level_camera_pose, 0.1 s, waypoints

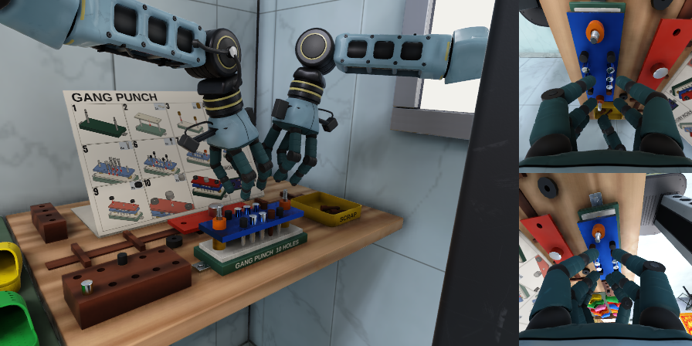R 45 159 614, -25 96 -15, 53 0 -85, 16, tips 19 -16 131, 19 16 131, -19 16 131, -19 -16 131. L -20 173 585, 24 95 21, -66 0 75, 26, tips 19 21 131, 19 -21 131, -19 -20 131, -19 20 131. Base. Camera 295, 1 25 97, 100 -3 0
R511540404475596485553500415016t500500500i500500500m500500500r500500500 L495543396524595521434500575026t500500500i500500500m500500500r500500500 B500500500

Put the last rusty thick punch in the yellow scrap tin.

R505545394473594477565500424016i500499500 L488548386519597517434500575026m500499500r500501500
